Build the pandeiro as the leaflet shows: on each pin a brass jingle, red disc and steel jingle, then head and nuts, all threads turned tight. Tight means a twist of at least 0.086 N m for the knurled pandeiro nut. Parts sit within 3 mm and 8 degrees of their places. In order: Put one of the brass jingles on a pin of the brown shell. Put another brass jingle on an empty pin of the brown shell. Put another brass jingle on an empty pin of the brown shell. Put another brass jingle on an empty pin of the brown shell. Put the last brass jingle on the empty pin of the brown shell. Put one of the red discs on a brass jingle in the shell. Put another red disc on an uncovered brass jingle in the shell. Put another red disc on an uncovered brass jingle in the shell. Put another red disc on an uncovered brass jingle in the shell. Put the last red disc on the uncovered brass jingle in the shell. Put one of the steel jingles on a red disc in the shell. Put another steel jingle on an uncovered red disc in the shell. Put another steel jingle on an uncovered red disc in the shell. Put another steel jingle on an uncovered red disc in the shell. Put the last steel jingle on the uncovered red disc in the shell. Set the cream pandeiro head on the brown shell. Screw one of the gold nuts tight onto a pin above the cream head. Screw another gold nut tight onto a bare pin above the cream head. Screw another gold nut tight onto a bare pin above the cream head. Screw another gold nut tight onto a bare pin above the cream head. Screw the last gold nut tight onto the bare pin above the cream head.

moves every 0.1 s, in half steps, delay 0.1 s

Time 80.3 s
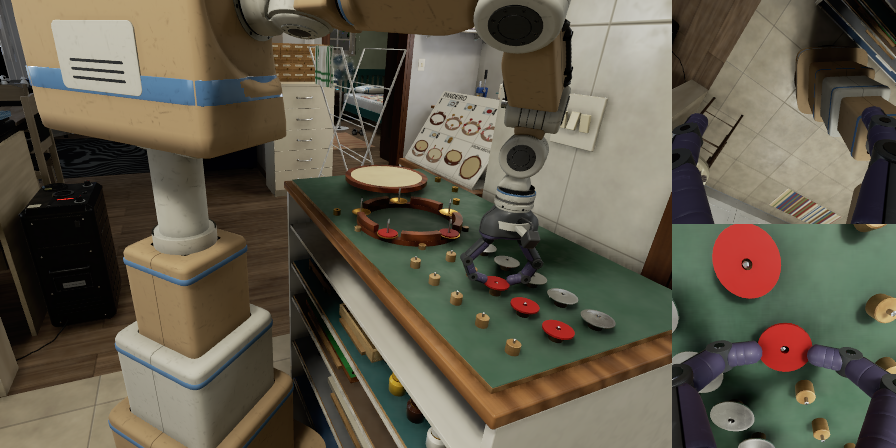C523 R572593401500600500400500502034t500475630i500526630e548484370 L381511542500600500588500453126t500575646i500426647e337423508

R481434527501496502500t500512494i500483493
R460448556500492500500t500511495i500485494
R441474584500490500500t500510495i500486494
R431492604500488500500t500509496i500487495
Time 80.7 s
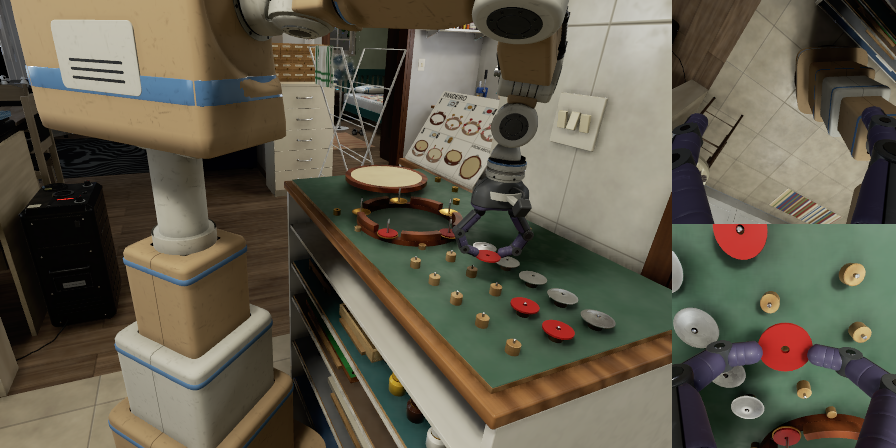C523 R565583411500600500400500497034t500475630i500526630e548483370 L381511541500600500588500453126t500575646i500426647e337423508

R426496609500486500500t500508496i500488495
R424498610500486500500
R420498611501486502500i500489495
R424496610501488502500i500489496e530518623
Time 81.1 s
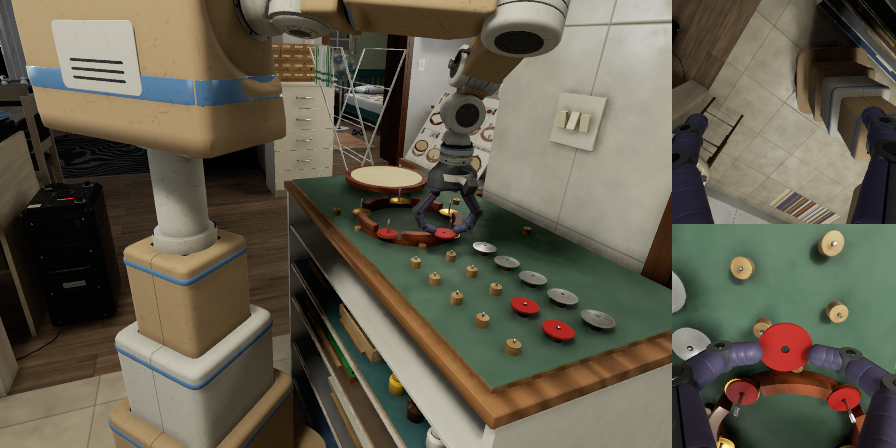C523 R550583434500600500401500487034t500475630i500526630e555488388 L381511542500600500588500453126t500575646i500426647e337422508

R424496610500486500500t500507497
R427496611500486500500
R422498611501486502500
R422498611501488502500e481504641
